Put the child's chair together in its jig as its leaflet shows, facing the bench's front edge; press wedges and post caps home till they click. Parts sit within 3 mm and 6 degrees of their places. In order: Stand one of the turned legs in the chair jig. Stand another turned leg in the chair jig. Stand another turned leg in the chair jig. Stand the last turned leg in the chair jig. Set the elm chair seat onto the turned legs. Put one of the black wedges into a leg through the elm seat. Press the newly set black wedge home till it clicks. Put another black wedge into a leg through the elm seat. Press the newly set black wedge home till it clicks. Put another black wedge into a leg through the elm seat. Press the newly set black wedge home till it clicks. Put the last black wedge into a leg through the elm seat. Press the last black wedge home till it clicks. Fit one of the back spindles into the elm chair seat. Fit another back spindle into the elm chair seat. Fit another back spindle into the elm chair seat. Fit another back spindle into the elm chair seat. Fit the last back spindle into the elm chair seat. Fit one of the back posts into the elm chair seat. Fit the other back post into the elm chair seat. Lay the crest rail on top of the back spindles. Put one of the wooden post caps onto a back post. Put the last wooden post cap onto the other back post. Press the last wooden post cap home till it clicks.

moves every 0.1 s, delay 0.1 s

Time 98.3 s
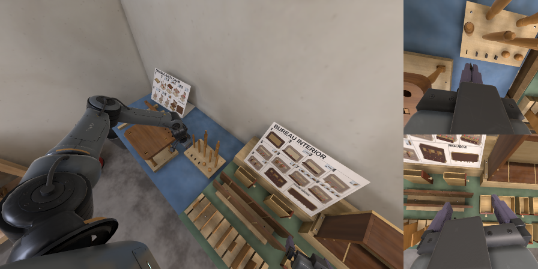C557 R595657231545580540581483444094e515654152 L480707359511599511570500428006e419595333 E546557

L480445503505500495500
L471452512505500495500
L460468523504500495500
L453484532503500496500
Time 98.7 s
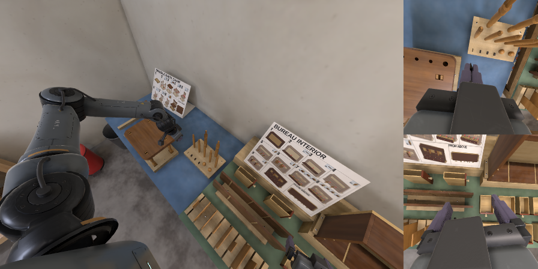C557 R595657231545580540581483444094e515654152 L469685362518596519570501429006e398581327 E546557

L450495536502500497500
L450500537502500498500
L450502538503500498500
L450502538503500498500
